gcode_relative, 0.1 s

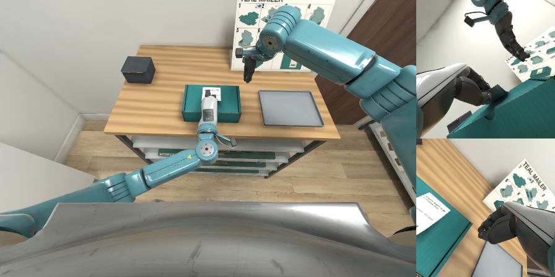R 598 -152 139, -10 0 -99, 99 -2 -10, 0, tips 15 41 124, 22 51 126, 4 50 125. L 525 -16 100, 86 -7 -51, -52 -10 -85, 0, tips 15 -42 124, 21 -52 125, 4 -54 124. Base. Head 0 62. Camera 132 0 526, 47 0 -88, 0 -100 0

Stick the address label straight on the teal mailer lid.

T2 G91 G1 X-0.5 Y-0.4 Z-0.7 A0.0 B0.0 C0.0 S0.2
